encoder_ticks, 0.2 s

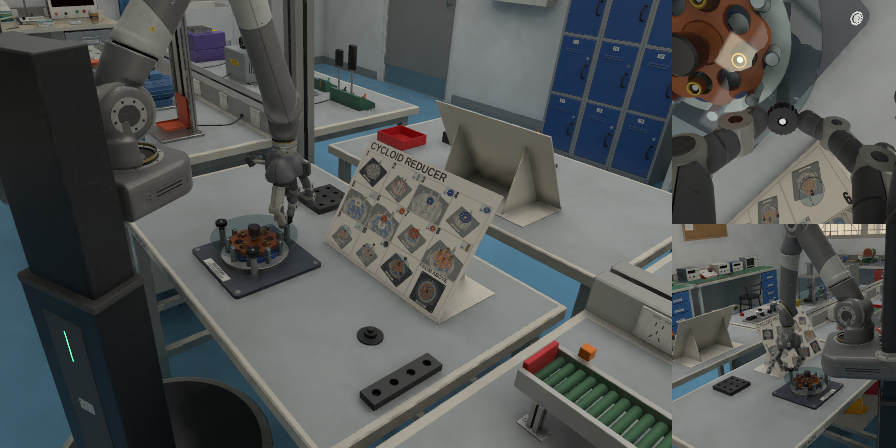R joints 21 28 -12 138 16 18 -66, 357 -190 98, 0 0 -100, 98 18 0, 24, tips 0 -26 176, 30 100 174, 0 21 177, -30 98 175. Torso joints 833. Base. Camera -613 -852 722, 77 41 -48, 48 -88 2
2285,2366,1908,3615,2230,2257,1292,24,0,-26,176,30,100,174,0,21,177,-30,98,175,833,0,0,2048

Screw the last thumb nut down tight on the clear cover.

2225,2374,1845,3614,2326,2272,1480,9,0,-20,174,30,100,175,0,14,175,-30,95,176,833,0,0,2048
